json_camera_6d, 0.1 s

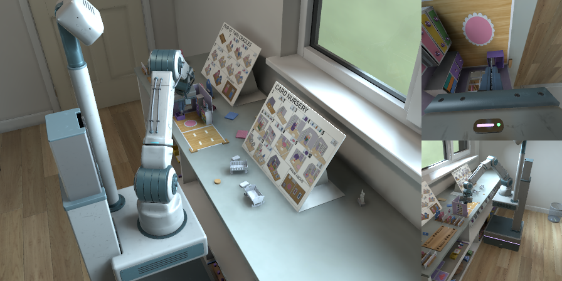R -133 -149 1858, -9 56 82, -93 25 -27, 2. Base. Camera 1710, -5 -82 -57
{"arm": {"position": [-0.133, -0.149, 1.858], "rotation": [0.358, 0.789, -0.499, -0.930, 0.249, -0.272], "gripper": 0.002}, "base": [0.000, 0.000, 0.000]}

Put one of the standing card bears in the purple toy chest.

{"arm": {"position": [-0.133, -0.145, 1.861], "rotation": [0.356, 0.788, -0.503, -0.930, 0.246, -0.274], "gripper": 0.003}, "base": [0.000, 0.000, 0.000]}
